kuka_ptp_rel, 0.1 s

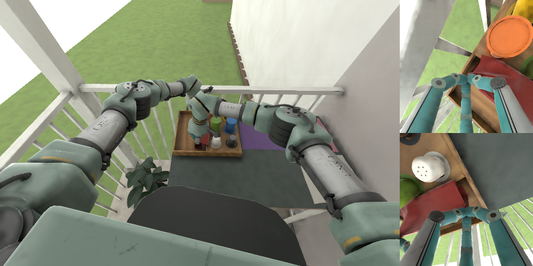R joints 76 -4 -97 68 -128 85 100, 516 116 116, 8 12 -99, -65 76 4, 0, tips 0 -8 145, 7 1 143, -7 5 145. L joints 78 13 -104 44 -118 54 -83, 745 156 116, 47 -2 -88, -30 -94 -14, 0, tips 0 10 144, 6 -3 143, -5 -3 144. Torso joints 456. Base. Head 12 52. Camera 98 16 706, 61 12 -79, 20 -98 0

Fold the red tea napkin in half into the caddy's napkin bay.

R: PTP_REL {A1 -0.07, A2 -0.14, A3 -0.02, A4 -0.20, A5 -0.01, A6 -0.05, A7 -0.02}
L: PTP_REL {A1 -0.06, A2 0.15, A3 -0.01, A4 0.15, A5 -0.05, A6 -0.10, A7 0.08}
